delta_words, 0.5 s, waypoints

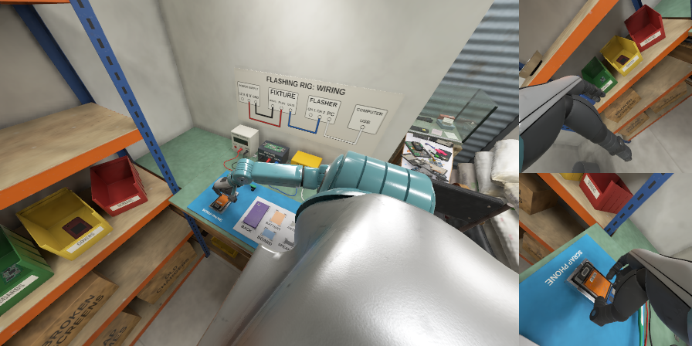R -145 592 465, 1 100 0, -86 1 51, 24, tips 16 20 108, 17 74 110, 6 43 73. L -429 393 1, 0 100 0, 86 0 -52, 96, tips 15 12 123, 21 -106 124, 4 -106 125. Base. Head -59 43. Camera 644, 0 69 73, 100 0 0

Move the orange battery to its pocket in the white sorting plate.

R left 19 down 17 away 8 tipaway 0 open 7t500495499i500505498m500500501 L right 0
